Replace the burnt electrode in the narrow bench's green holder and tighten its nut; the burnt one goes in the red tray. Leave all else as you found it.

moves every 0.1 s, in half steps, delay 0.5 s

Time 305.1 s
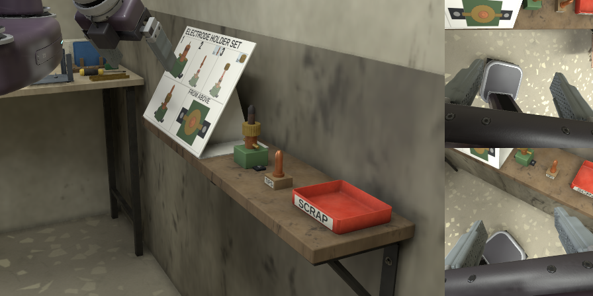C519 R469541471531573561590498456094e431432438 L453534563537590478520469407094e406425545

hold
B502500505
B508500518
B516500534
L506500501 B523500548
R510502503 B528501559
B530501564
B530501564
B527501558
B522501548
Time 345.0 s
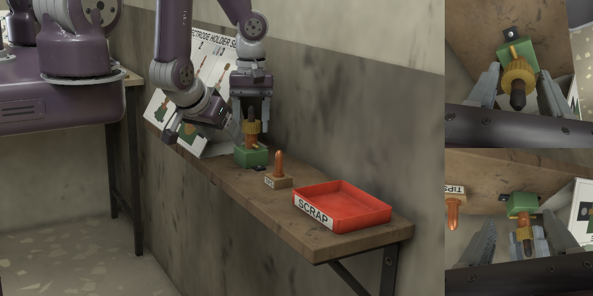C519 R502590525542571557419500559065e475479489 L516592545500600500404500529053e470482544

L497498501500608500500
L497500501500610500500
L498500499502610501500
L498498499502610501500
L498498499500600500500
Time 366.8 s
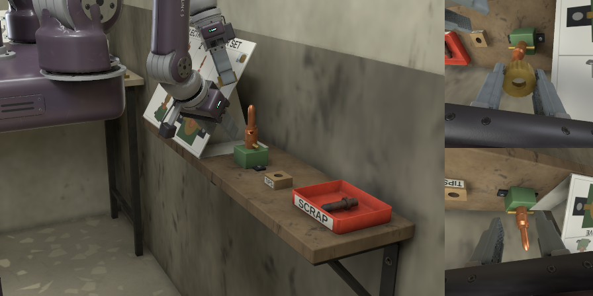C519 R499586522541571558418500558045e474476486 L505566548528595484481521596041e452454550

L510524495507440519500
L501522498506452513500
L498510499503476507500
L497500501
hold
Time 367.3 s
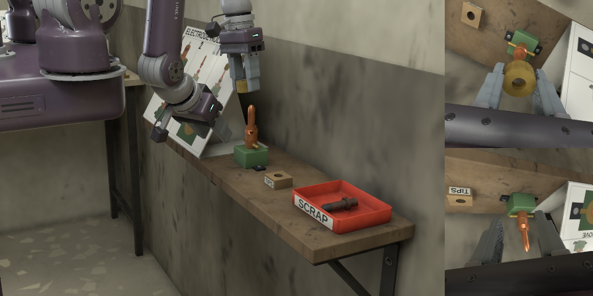C519 R498587519541571558418500558045e474476486 L515569545508600496429509570041e463462545

hold
hold
hold
hold
hold
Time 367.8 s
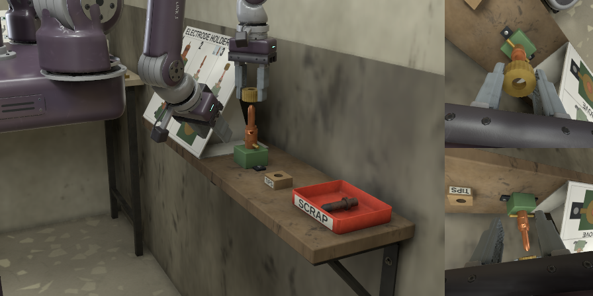C519 R498587519541571558418500558045e474476486 L516573544500600500412499548041e467466544

L497508501500460500500
L497520501500420500500
L497528501499408497500
L498528499499408497500
L498528499500406500500
L498528499500406500500
L498528499501406498500
L497528501501406498500
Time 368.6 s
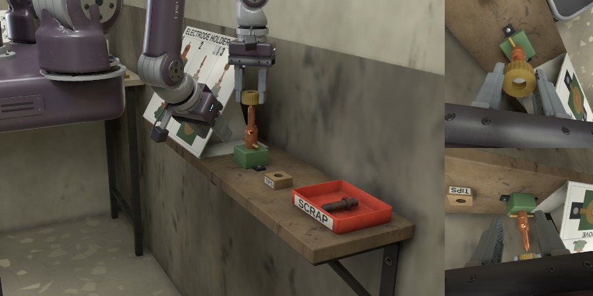C519 R497587519541571558418500558045e474476486 L515577545499600500401499511041e469469544

L496526500501406498500
L497522498498414499500
L498516499498448499500
L497512501500482500500
L497508501
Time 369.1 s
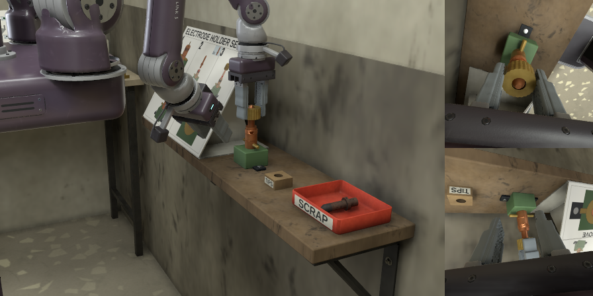C519 R498587519541571558418500558045e474476486 L516585544500600500430500429041e472474544

L498504499
L497504498
L497502498500508500500
L497502498500548500500
L497502498500590500500
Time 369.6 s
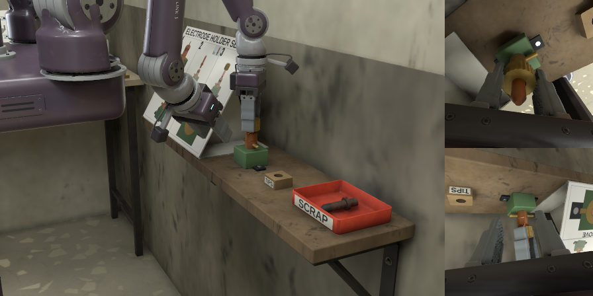C519 R498587519541571558418500558045e474476486 L515591544500600500474500404041e474478544

L497502498500610500500
L496502500500614500500
L496502500500614500500
L497502498500612500500
L497502498500614500500
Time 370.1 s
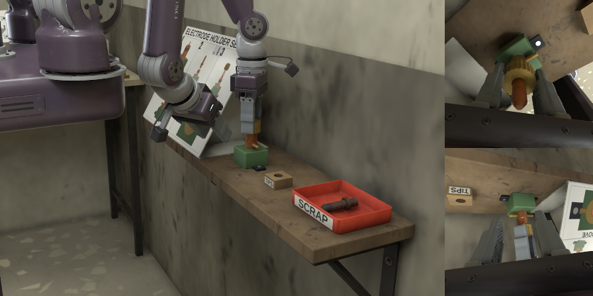C519 R497587519541571558418500558045e474476486 L516592545500600500451500413041e474478544

L497502498500614500500
L497502498500614500500
L497502498500614500500
L497502498500614500500
L497502498500614500500
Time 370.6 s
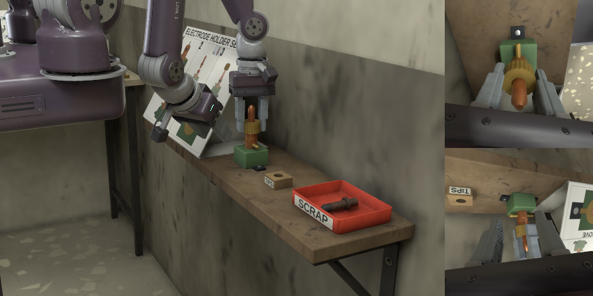C519 R497587519541571558418500558045e474476486 L516592545500600500400500501041e474478544

L497502498500612500500
L497502498502614501500
L497502498502614501500
L497502498500614500500
L497502498500612500500
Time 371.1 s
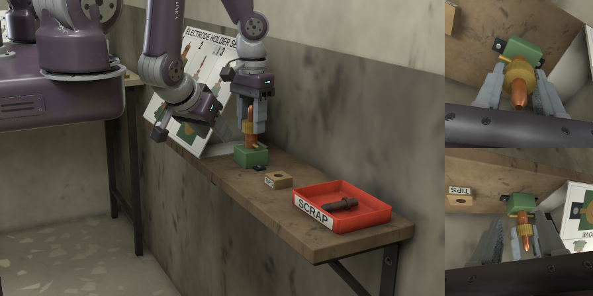C519 R497587519541571558418500558045e474476486 L516592545500600500454500589041e474479544

L497502498500606500500
L497502498500568500500
hold
hold
hold
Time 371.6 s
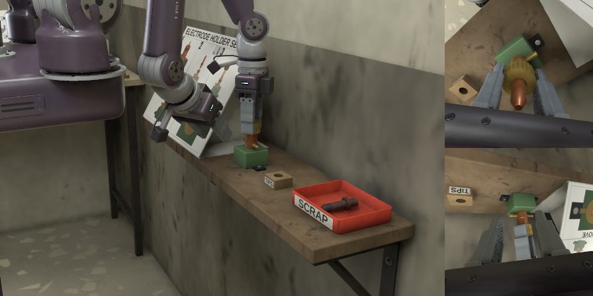C519 R497587519541571558418500558045e474476486 L516592545500600500555500583041e474479544

L497504498500502500512
hold
hold
hold
L497496501500474500500
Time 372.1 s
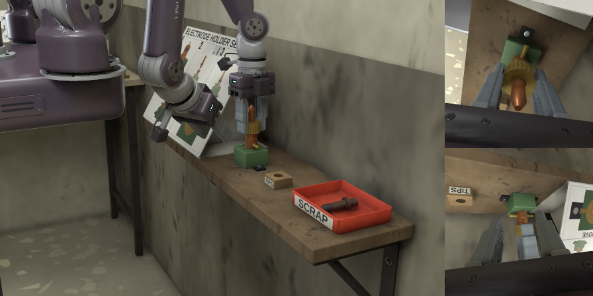C519 R497587519541571558418500558045e474476486 L516592544500600500583500555041e474479544

L497496501500430500500
L497498501500402500500
L497498501500392500500
L497498501500392500500
L497498501500392500500
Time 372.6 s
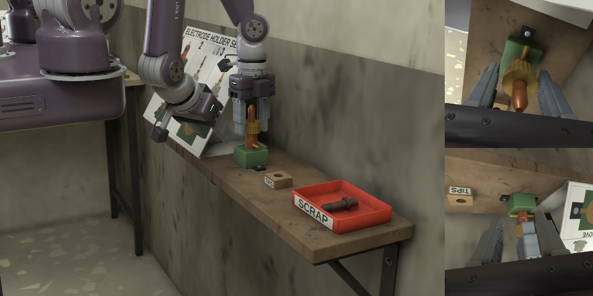C519 R498587519541571558418500558045e474476486 L516593544500600500582500557053e474479544

L498498499500390500500
L498498499500392500500
L497498501500392500500
L497498501500392500500
L497498501500392500500
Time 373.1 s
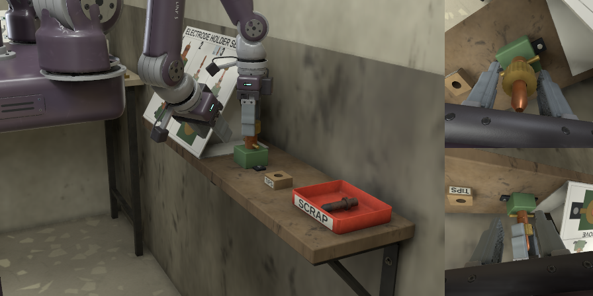C519 R498587519541571558418500558045e474476486 L516592544500600500502500600053e474479544

L498498499501392498500
L498496499501390498500
L497498501498390499500
L497498501498392499500
L497498501500392500500
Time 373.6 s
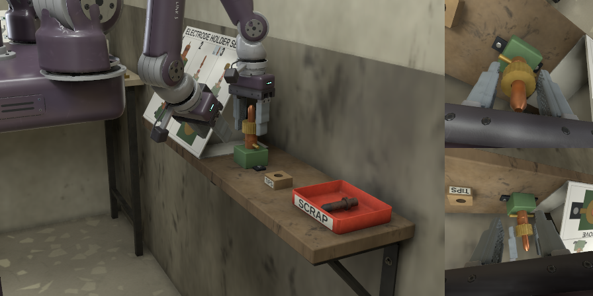C519 R498587519541571558418500558045e474476486 L515592544499600500415499552053e474479544

L497498501500392500500
L498498499500392500500
L498498499500416500500
L498498499501460498500
L497498501501490498500
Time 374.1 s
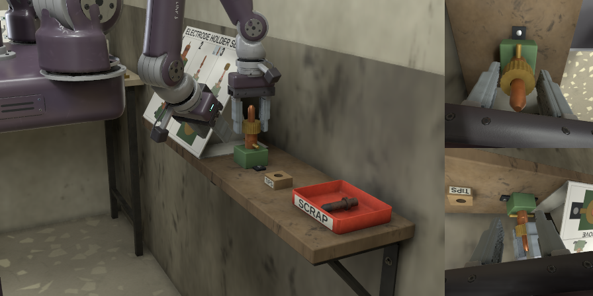C519 R498587519541571558418500558045e474476486 L515592545500600500412500452053e473479544

hold
hold
L498498499500500500460
L498498499500500500460
L498498499500502500460
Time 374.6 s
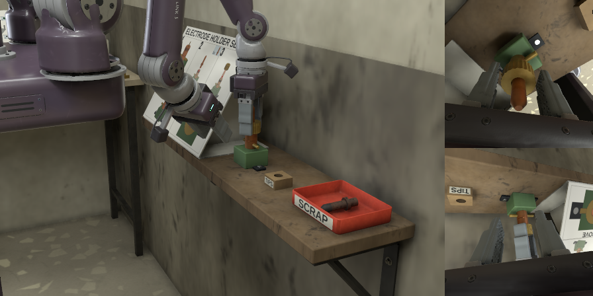C519 R498587519541571558418500558045e474476486 L515592544500600500464500407053e473479544

L498498499500502500490
L498498499500524500490
L498498499500568500490
L497498498500600500500
L497498498500608500500
